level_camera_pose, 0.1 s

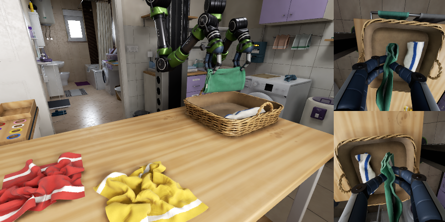R 230 127 893, -2 100 5, -50 -5 87, 3, tips 0 -9 145, 12 10 147, -12 10 147. L 420 127 1001, -3 100 4, 50 5 -87, 0, tips 0 7 144, 12 -10 146, -12 -10 146. Base. Camera 1263, 0 36 93, 100 0 0
R557532473498600505450495587003t500500500i500500500m500500500 L605532500497600504550505413000t500500500i500500500m500500500 B500500500

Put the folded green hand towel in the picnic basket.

R556533474498600505450495587000t500529482i500476488m500476488 L604533502497600504550505413000t500474483i500525488m500523489
